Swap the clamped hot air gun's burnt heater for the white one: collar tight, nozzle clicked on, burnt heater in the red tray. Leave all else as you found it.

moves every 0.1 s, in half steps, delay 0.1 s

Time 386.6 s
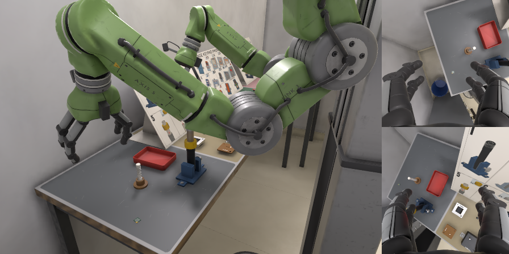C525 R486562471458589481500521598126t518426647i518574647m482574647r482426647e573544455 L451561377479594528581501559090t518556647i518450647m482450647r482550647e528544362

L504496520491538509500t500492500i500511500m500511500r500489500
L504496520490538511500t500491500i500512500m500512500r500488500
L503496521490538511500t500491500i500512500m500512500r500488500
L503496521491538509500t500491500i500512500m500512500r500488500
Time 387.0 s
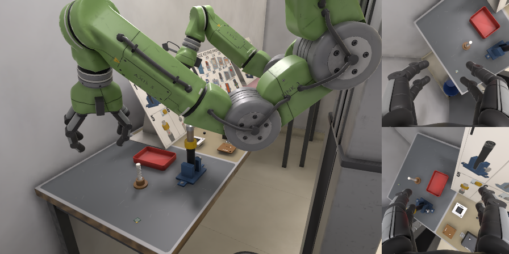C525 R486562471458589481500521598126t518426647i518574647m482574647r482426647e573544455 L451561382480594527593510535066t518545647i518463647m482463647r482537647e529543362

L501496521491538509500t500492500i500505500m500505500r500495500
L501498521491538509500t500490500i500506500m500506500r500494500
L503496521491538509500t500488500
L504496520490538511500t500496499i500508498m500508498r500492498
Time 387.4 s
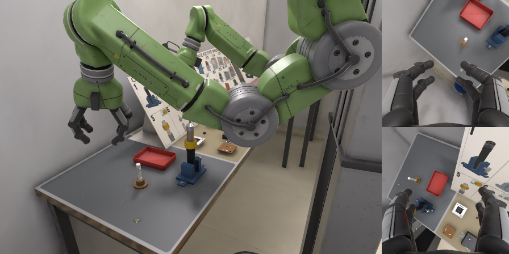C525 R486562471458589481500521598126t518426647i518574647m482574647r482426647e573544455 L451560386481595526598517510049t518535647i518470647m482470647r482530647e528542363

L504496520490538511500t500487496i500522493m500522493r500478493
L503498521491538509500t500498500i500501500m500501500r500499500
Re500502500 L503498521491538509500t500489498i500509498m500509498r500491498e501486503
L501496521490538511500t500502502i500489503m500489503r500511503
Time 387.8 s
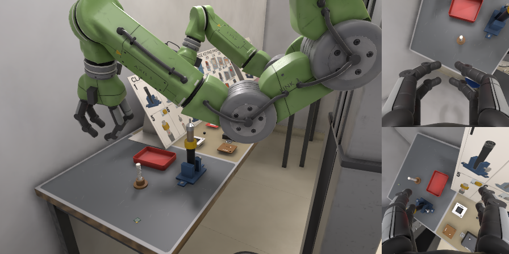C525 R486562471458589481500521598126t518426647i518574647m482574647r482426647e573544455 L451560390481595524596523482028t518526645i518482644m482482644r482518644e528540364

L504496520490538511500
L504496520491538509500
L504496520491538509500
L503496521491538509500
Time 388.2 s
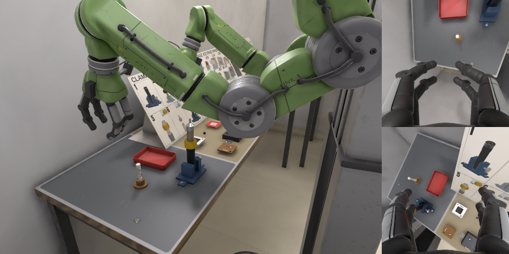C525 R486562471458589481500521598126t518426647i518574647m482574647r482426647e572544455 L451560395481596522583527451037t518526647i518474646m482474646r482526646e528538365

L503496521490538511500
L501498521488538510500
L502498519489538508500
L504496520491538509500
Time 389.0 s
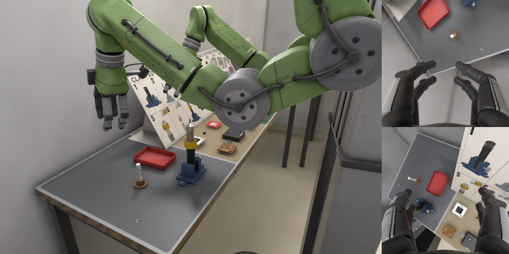C525 R486562471458589481500521598126t518426647i518574647m482574647r482426647e572544455 L451559403480596519544526414037t518527647i518474646m482474646r482526646e527535366

L504496520491538509500
L504496520491538509500
L504496520491538509500
L503498521491538509500
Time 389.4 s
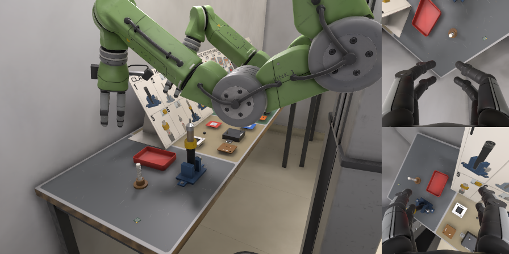C525 R486562471458589481500521598126t518426647i518574647m482574647r482426647e572544455 L451558407479596518517521404037t518527647i518474646m482474646r482526646e526534367

L501498521490538511500
L502496519490538511500
L504494520491538509500
L504496520491538509500e495504506
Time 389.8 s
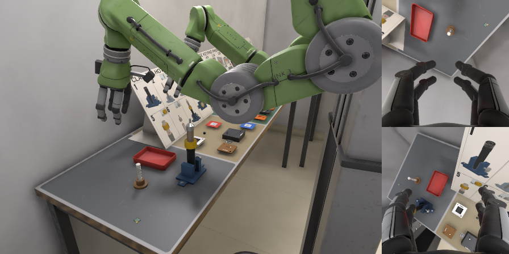C525 R486562471458589481500521598126t518426647i518574647m482574647r482426647e572544455 L451558412477596517485513402037t518527647i518474646m482474646r482526646e526533369

L503498521491538509500e495510506
L503498521491538509500e496506504
L503496517491534509500e498498504
L502496514494528508500
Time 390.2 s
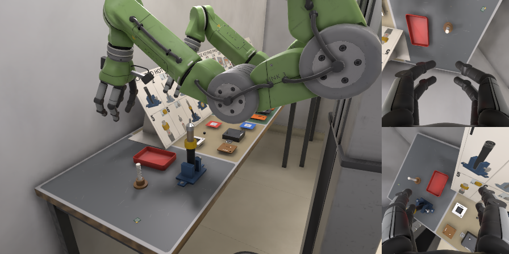C525 R486562471458589481500521598126t518426647i518574647m482574647r482426647e572545455 L451558417475595517458505409037t518527647i518474646m482474646r482526646e525534370

L504496511495524506500
L502498510495520506500
L501498507496514504500
hold
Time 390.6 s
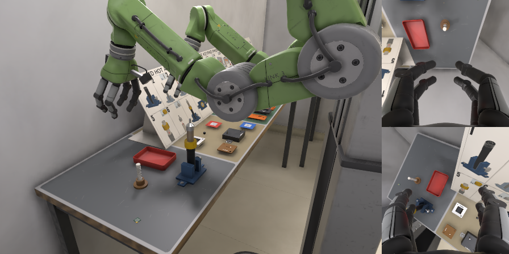C525 R486562471458589481500521598126t518426647i518574647m482574647r482426647e572545455 L451557419474595517446500416037t518527647i518474646m482474646r482526646e525533371

L503498499500502500500
hold
hold
B496498500
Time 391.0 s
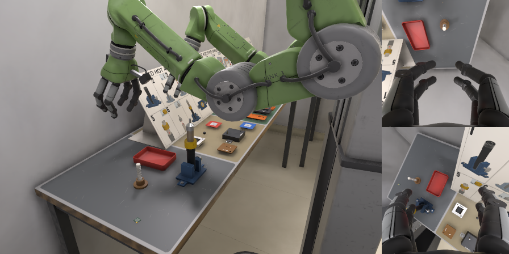C525 R486562471458589481500521598126t518426647i518574647m482574647r482426647e572545455 L451557419474595517445500417037t518527647i518474646m482474646r482526646e525533371

B487494500
B474489500
B462484500
B451479500
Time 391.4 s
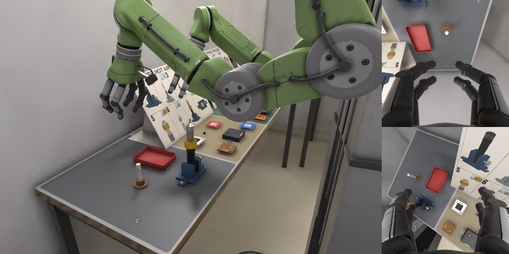C525 R495562471459589481500521598126t518426647i518574647m482574647r482426647e583545455 L460558419475595517445500417037t518527647i518474646m482474646r482526646e535533371

B444475501
B441474501
B442475500
B446477500
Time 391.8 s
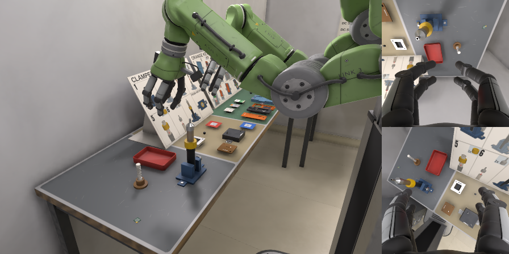C525 R520561473458589481500521598126t518426647i518574647m482574647r482426647e602545456 L485557420474595517445499416037t518527647i518474646m482474646r482526646e555533372

B453479500
B462483501
B474489500
B487495500
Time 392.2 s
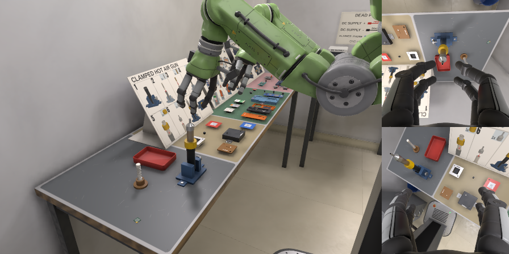C525 R540561474458589481500521598126t518426647i518574647m482574647r482426647e623545457 L505557422474595516445499416037t518527647i518474646m482474646r482526646e576533373

hold
hold
hold
hold
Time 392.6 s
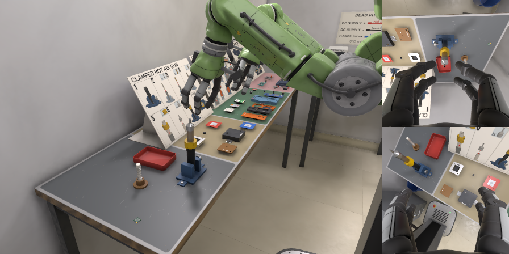C525 R540562474459589481500521598126t518426647i518574647m482574647r482426647e627545457 L505558421474595517445500416037t518527647i518474646m482474646r482526646e580533373

hold
hold
hold
hold
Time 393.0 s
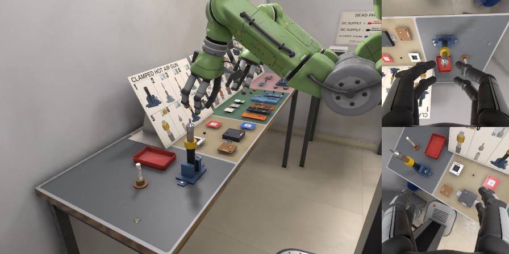C525 R541561474458589481500521598126t518426647i518574647m482574647r482426647e627545457 L507557422474595517445499416037t518527647i518474646m482474646r482526646e580533373

hold
hold
L500500500498504499500
L499502502496510496500
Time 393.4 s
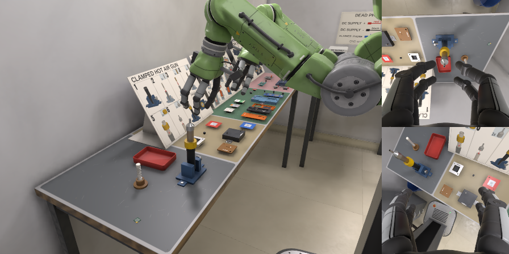C525 R540562474458589481500521598126t518426647i518574647m482574647r482426647e627545457 L506558422475595516444499417037t518527647i518474646m482474646r482526646e579533374

L495504506491520491500e472490515
L489508508487528489500e461486525
Re500500500 L484510510485532486500e458478526
Re500502500 L484510510485532486500e457474528
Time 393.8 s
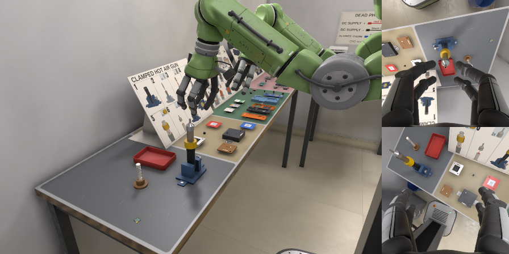C525 R541562474458589481500521598126t518426647i518574647m482574647r482426647e627545457 L504559423483598513432498426037t518527647i518474646m482474646r482526646e575531376

L486510511485532486500
L487510512485534486500
L488514510486536488500
L489518508489536490500
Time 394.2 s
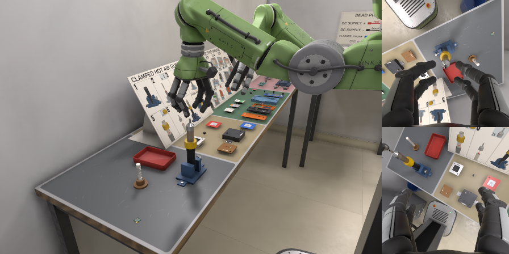C525 R540562474458589481500521598126t518426647i518574647m482574647r482426647e627545457 L501562425496600504417499445037t518527647i518474646m482474646r482526646e566525382

L496530504494538495500
L499538502496540498500
L501544498500540500500
L501544498502540501500
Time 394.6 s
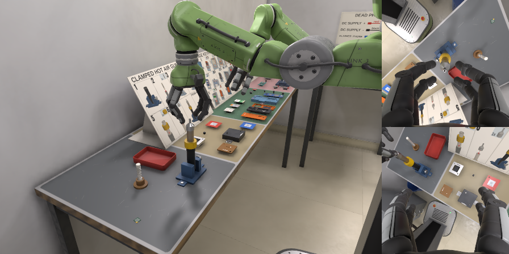C525 R540562474458589481500521598126t518426647i518574647m482574647r482426647e627545457 L500569426501600499404500470037t518527647i518474646m482474646r482526646e562523385

L502546496501540503500
L504546497501538503500
L503548499500538500500
L501546498500540500500
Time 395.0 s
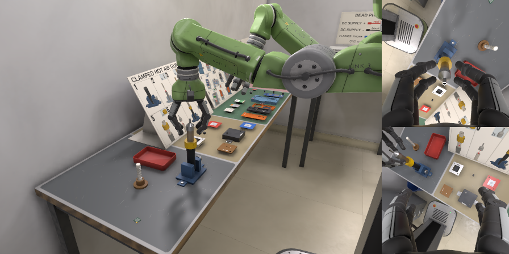C525 R541562474458589481500521598126t518426647i518574647m482574647r482426647e627545457 L500579426500600500400500498037t518527647i518474646m482474646r482526646e564527384

L501542498502538501500
L503536499502536501500
L503526499502528501500
L503516499499518502500
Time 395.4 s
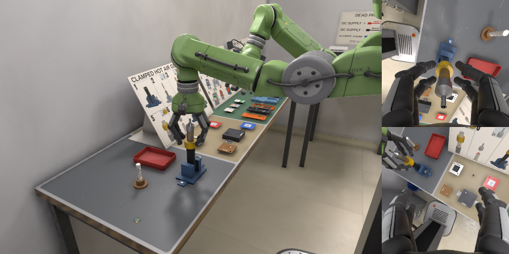C525 R540562474458589481500521598126t518426647i518574647m482574647r482426647e627545457 L500587426500600500403500525037t518527647i518474646m482474646r482526646e564531384

L501508498
L501500498500502500500
hold
hold
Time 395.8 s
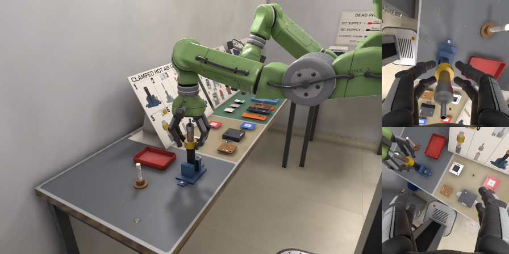C525 R541562474458589481500521598126t518426647i518574647m482574647r482426647e627545457 L500589426500600500405500530037t518527647i518474646m482474646r482526646e564531384

hold
hold
L503498499
L505498498
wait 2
L500498500
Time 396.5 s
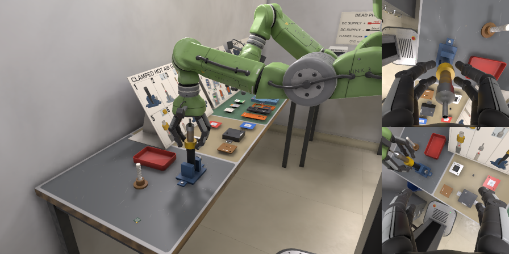C525 R541562474458589481500521598126t518426647i518574647m482574647r482426647e627545457 L500589426500600500405500530037t518527647i518474646m482474646r482526646e565531383

hold
L501500498500502500500t500495500i500504500m500504500r500496500
L503502499502504501500
L502504501502504501500t500494500i500504500m500504500r500496500
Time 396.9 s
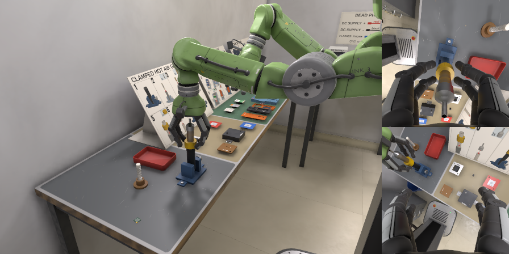C525 R540562474458589481500521598126t518426647i518574647m482574647r482426647e627545457 L500589426500600500405500531033t518524647i518475646m482475646r482525646e565531383

Lt500495500i500504500m500504500r500496500
Lt500495500i500504500m500504500r500496500
L501498498t500495500i500504500m500504500r500496500
Lt500495500i500504500m500504500r500496500
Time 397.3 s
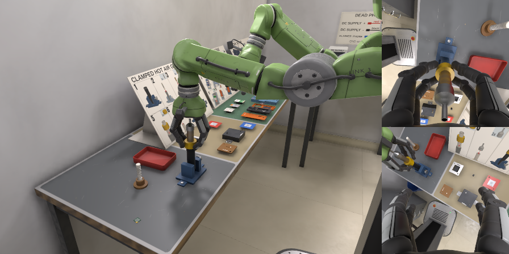C525 R541562474458589481500521598126t518426647i518574647m482574647r482426647e627545457 L500589426500600500405500532023t518518647i518479646m482479646r482521646e565532383

Lt500499499i500504500m500504500r500496500
Lt500500499i500499500m500499500r500496500
Li500499500m500499500r500496500
L503498499500488500500t500495498i500506498m500506498r500495498
